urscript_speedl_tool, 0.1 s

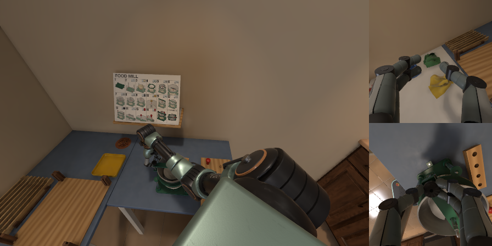R -176 694 470, 0 100 -1, 54 0 84, 19, tips 0 -18 145, 12 17 146, -12 18 146. L -583 532 -58, -91 34 23, 36 39 85, 32, tips 0 25 145, 12 -24 147, -12 -24 147. Base. Head -48 40. Camera 896, 0 64 77, 100 0 0

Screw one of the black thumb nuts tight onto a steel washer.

speedl(in_tool([0.000, 0.000, 0.000, 0.00, 0.00, 1.16]), a=5) # right
rq_move(246) # right
set_thumb([0.000, 0.000, 0.000]) # right
set_index([0.000, 0.000, 0.000]) # right
set_middle([0.000, 0.000, 0.000]) # right
speedl(in_tool([0.000, 0.000, 0.000, 0.00, 0.00, 0.00]), a=5) # left
rq_move(189) # left
set_thumb([0.000, 0.000, 0.000]) # left
set_index([0.000, 0.000, 0.000]) # left
set_middle([0.000, 0.000, 0.000]) # left
set_base([0.000, 0.000, 0.00])
set_head([0.00, 0.00])
